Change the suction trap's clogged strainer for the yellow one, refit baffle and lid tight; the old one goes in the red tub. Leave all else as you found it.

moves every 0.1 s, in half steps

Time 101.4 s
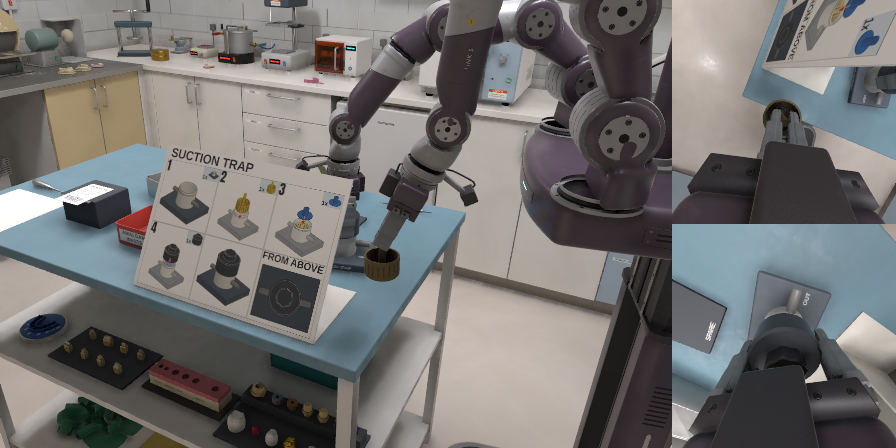C526 R508637521501600499526499404082e555528523 L523610453463593509522499598011e561489444

R503498499501502503500
hold
R503498499501500503512
hold
hold
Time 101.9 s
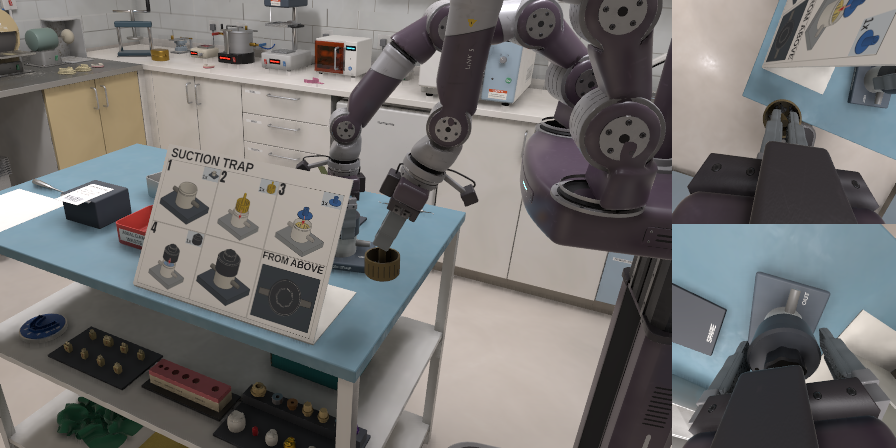C526 R508637520501600499525499403094e555528523 L523610453463592509522499598011e561489444

hold
R500500500500494500500
R502500501500472500500
R502498501500446500500
R502498501500420500500
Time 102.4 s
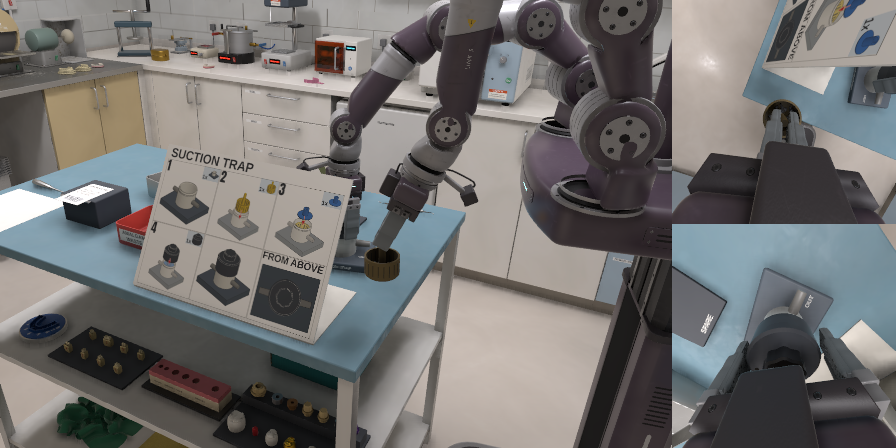C526 R508637520500600500543500410094e555528523 L523610453463593509522499598011e561489444

R502498501500404500500
R502498501502398501500
R502498501502396501500
R503498499500396500500
R503498499500396500500
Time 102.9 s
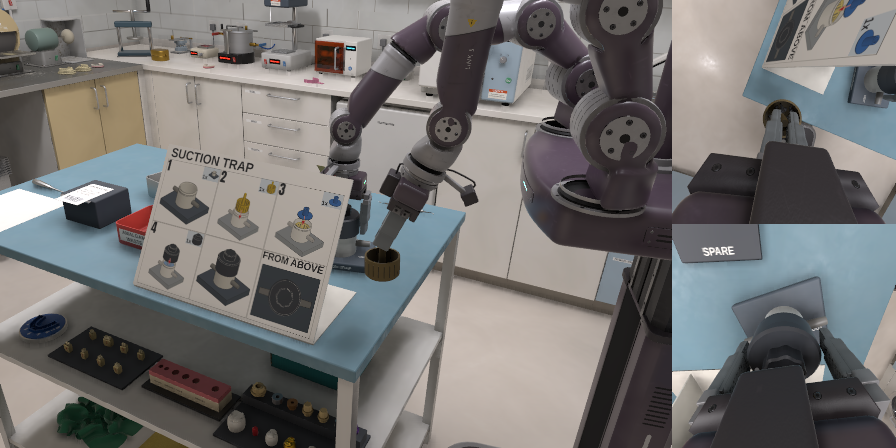C526 R508637520500600500598500479094e555528523 L523610453463592509522499598011e561489444

R502498501500396500500
R504498502500396500500
R504498502500396500500
R502498501500398500500
R502498501500396500500
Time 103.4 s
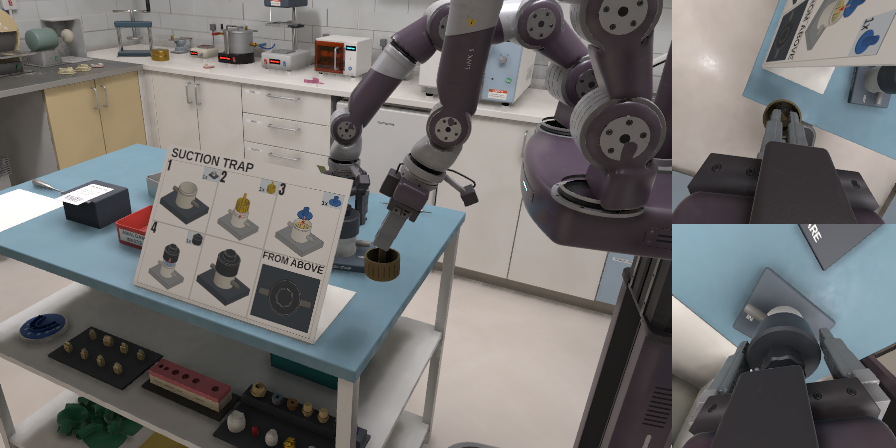C526 R508637520500600500575500567094e555528523 L523610453463592509522499598011e561489444

R502498501502396501500
R502498501502396501500
R503498499503398499500
R503498499501398498500
R502498501500396500500
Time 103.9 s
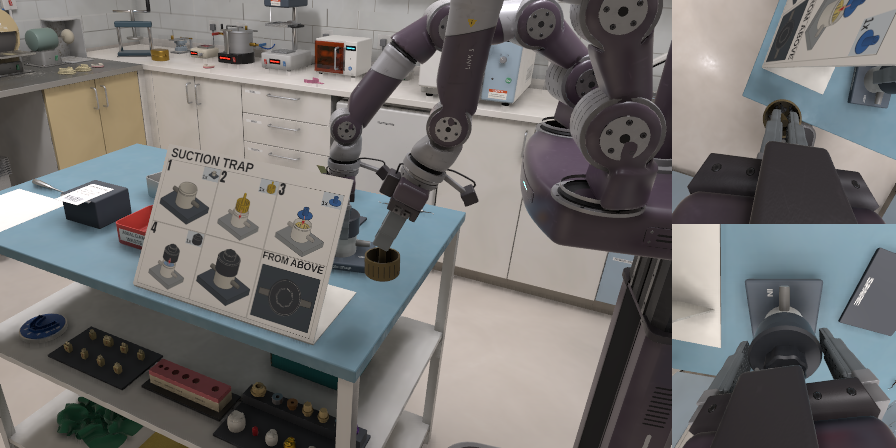C526 R508637520500600500490500600094e555528523 L523610453463592509522499598011e561489444

R502498501500396500500
R502498501502400501500
R503498499502420501500
R503498499500444500500
R502498501500470500500
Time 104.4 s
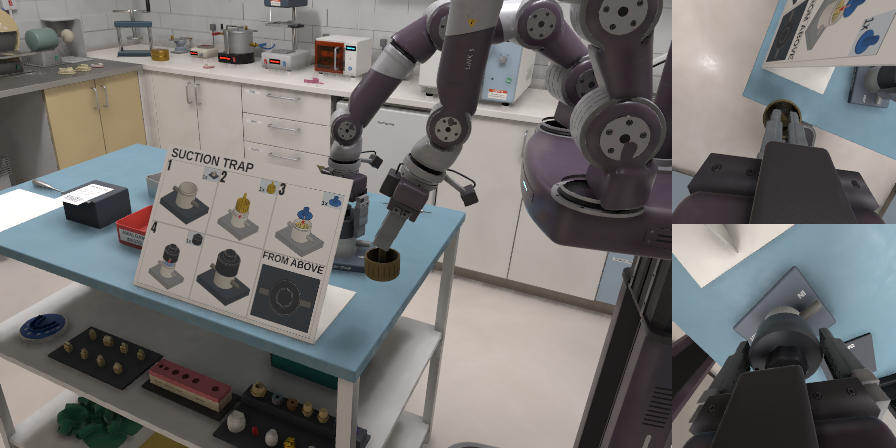C526 R508637520500600500426500567094e555528523 L523610453463592509522499598011e561489444

hold
hold
R503498499500502500460
R503498499500502500460
R502498501500500500460
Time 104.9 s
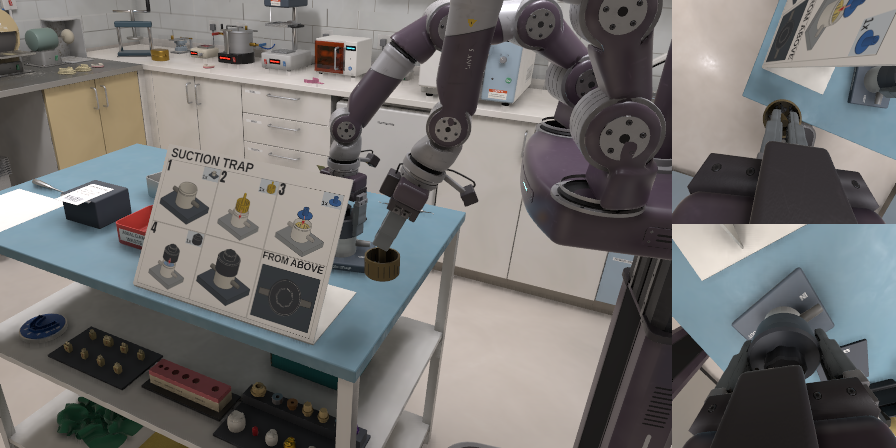C526 R508637521500600500420500560082e555528523 L523610453463593509522499598011e561489444

R503498499500500500490
R503498499500504500490
R503498499500528500490
R503500499500556500500
R503500499500582500500
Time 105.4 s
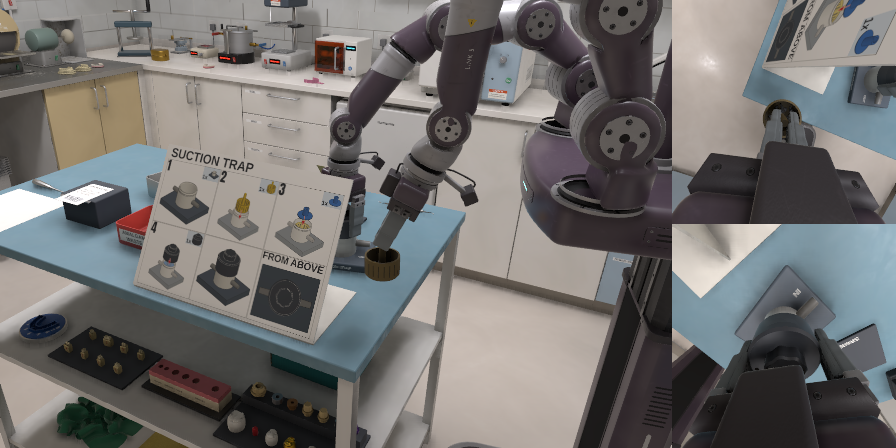C526 R508637521500600500439500580082e555528523 L523610453463592509522499598011e561489444

R503500499500596500500
R503500499500604500500
R503500499499606502500
R503500499499606502500
R503500499497606501500
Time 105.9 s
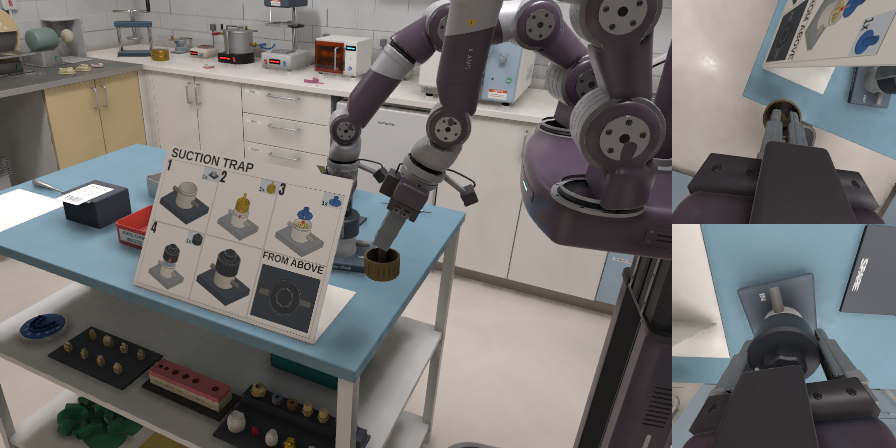C526 R508637521501600501529499596082e555528523 L523610453463593509522499598011e561489444

R503500499499606502500
R503500499499606502500
R503502499499606502500
R503502499499604502500
R503502499499606502500
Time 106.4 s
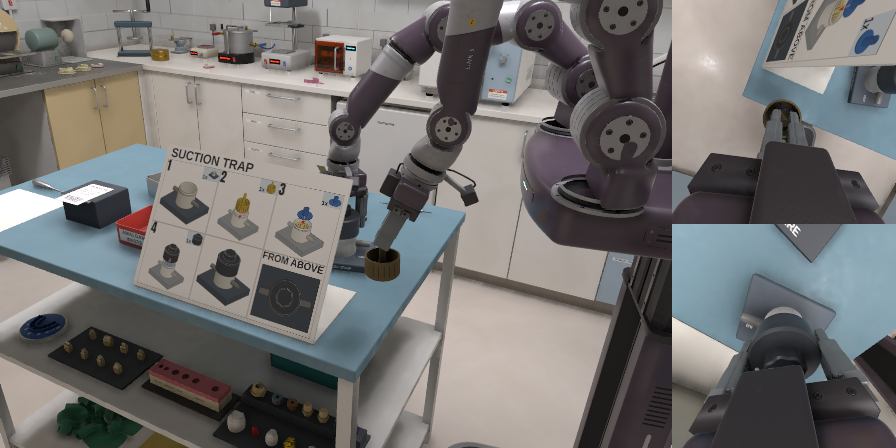C526 R508638521501600501591499541082e554529523 L523610453463592509522499598011e561489444

R503502499499606502500
R503502499499606502500
R503502499499602502500
R503502499499582502500
R503502499499560502500
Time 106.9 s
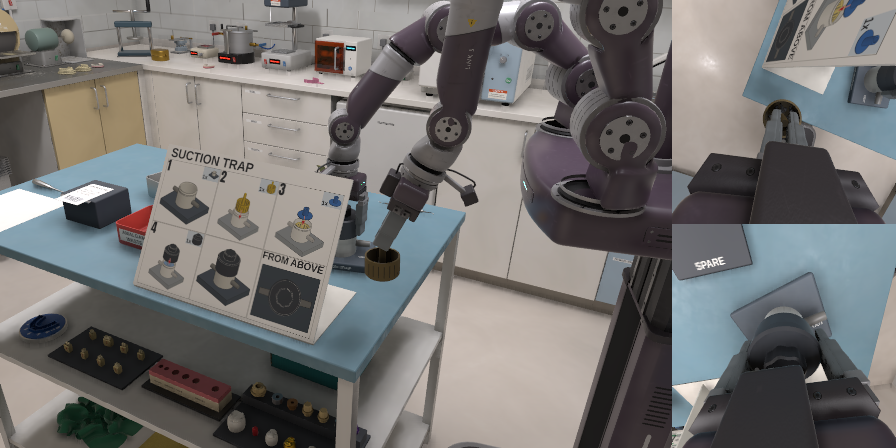C526 R508638521501600500590499457083e554529523 L523610453463592509522499598011e561489444

R503502499499538502500
hold
hold
R502502501500510500511
hold
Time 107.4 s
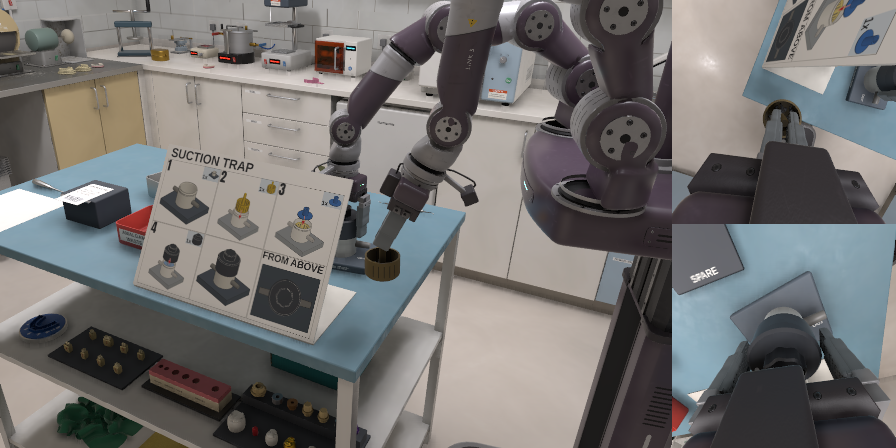C526 R508638520501600500583499445094e554529523 L523610453463592509522499598011e561489444

hold
hold
R503492499
R503464499
R502432501
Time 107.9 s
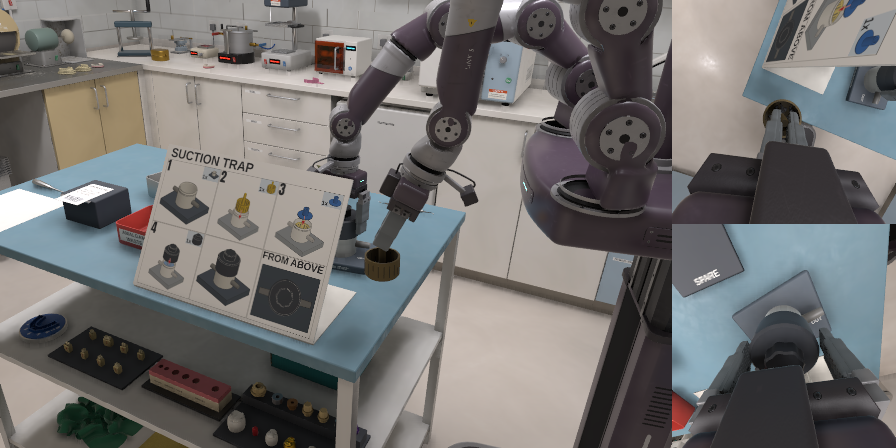C526 R508636520501600500582499442094e555527523 L523610453463593509522499598011e561489444

R505406503501500503500
R511392508501502503500
R524392522500506504500
R541400538500508509500
R555416553501512512500
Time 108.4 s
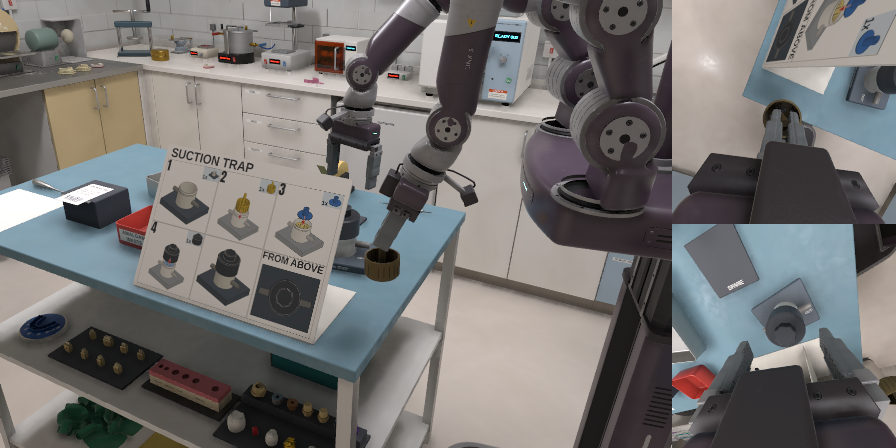C526 R514608526494600500579505439094e567506526 L523610452463593509522499598011e561489444

R564428562500516513500
R569434565500518516500
R571434566502520517500
R570434568503522515500
R570434568504522514500
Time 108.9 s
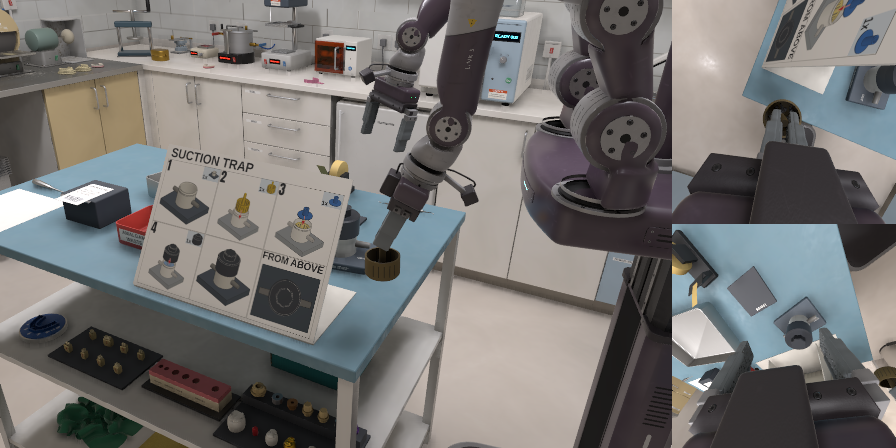C526 R531591543479598503565516426094e590489532 L523610453463593509522499598011e560489444

R570434568506524515500
R570434568506526515500e590454499
R566440563505526512500e575454495 Le506502501
R555450555506522510500e559464491 L503498499499500502500
R535472532503514506500e536482492 L503500499e511502501
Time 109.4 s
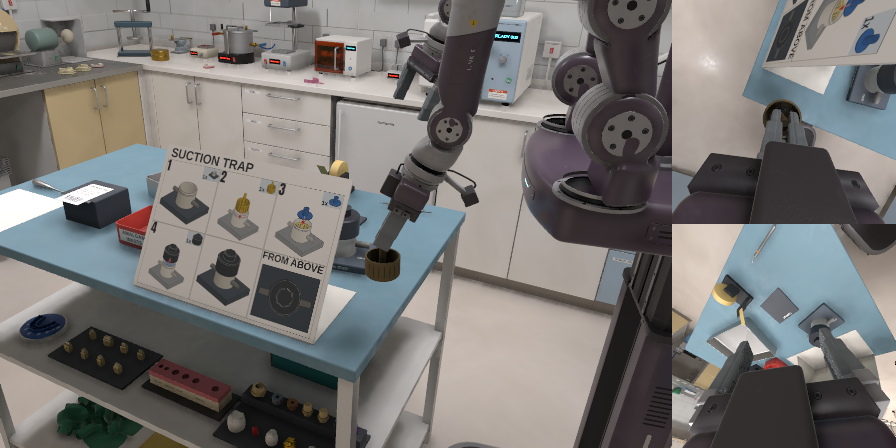C526 R546577558468594512546526415094e612478531 L524610453463592509522500598011e561489444

Le507500499
R504498502
hold
R502498501
B500503498
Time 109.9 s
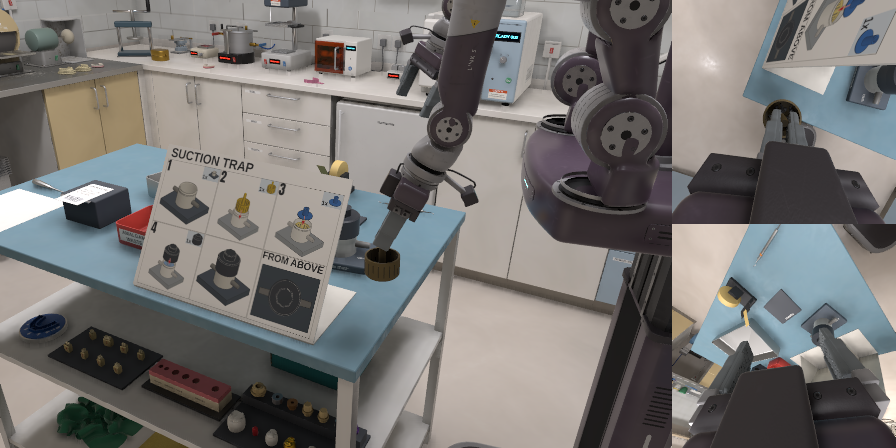C526 R547576558468594512545526415094e614477531 L523610453463592509522500598011e562489444

B499509494
B498516490
B498522486
B498529481
B497535477
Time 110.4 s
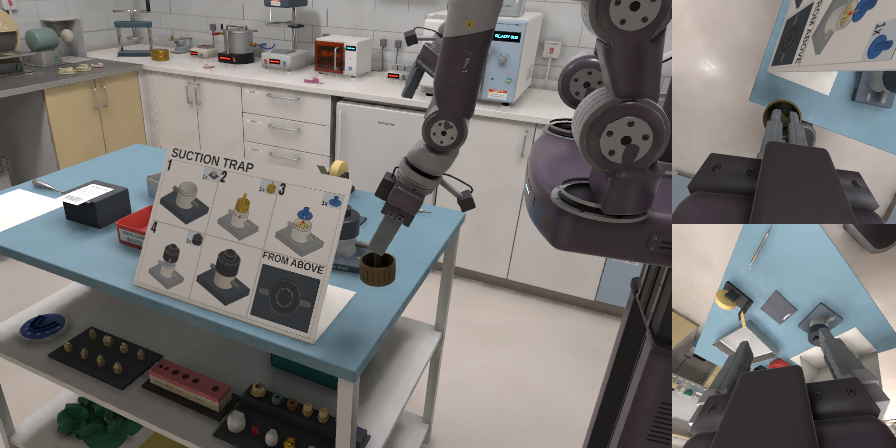C526 R549576552469594514540526412094e615477523 L521610447463592510527500596011e559489437

B496541473
B496546470
B496552466
B495556463
B495560460
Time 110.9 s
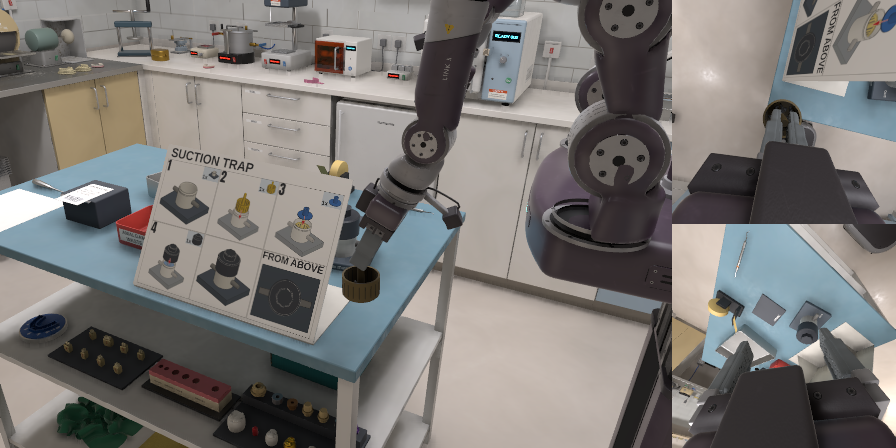C526 R554576535471594517530526408094e615477499 L513610435464592515538500592011e550489421

B495564457
B495568455
B495571454
B495573452
B495574451
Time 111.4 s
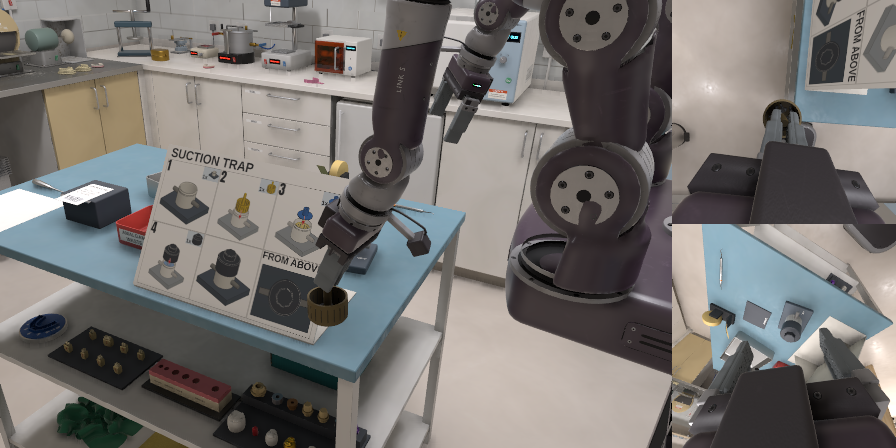C526 R556576511474594522514526405094e611477466 L499610419467592520553500585011e534489400

B495576450
B495577450
R498500499501500498500 B495577450
B495576450
B495574451
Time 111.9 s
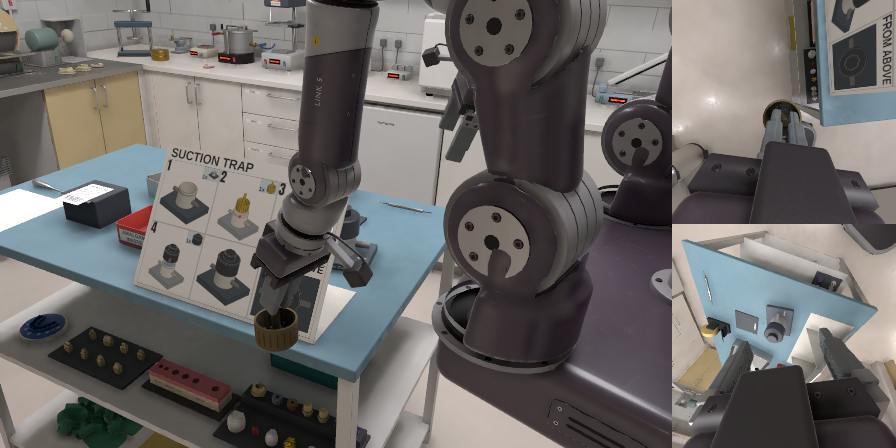C526 R554576484479594527497527404094e600477431 L482610404472592526568500574011e512489379

R500498500 B495572453
B495570454
B495567456
B495564458
B495559461
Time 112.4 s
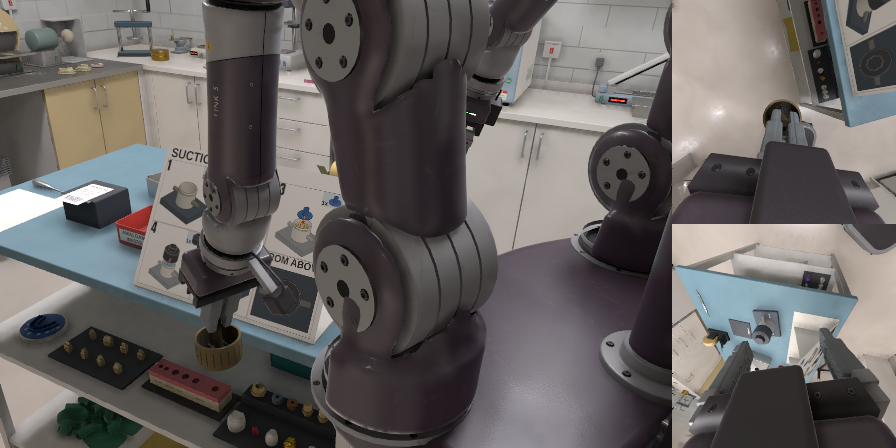C526 R549576461484594530481527405094e585477400 L464610394476592530578500562011e490489364

B496554464
B496550467
B496545470
B497539474
B497533478
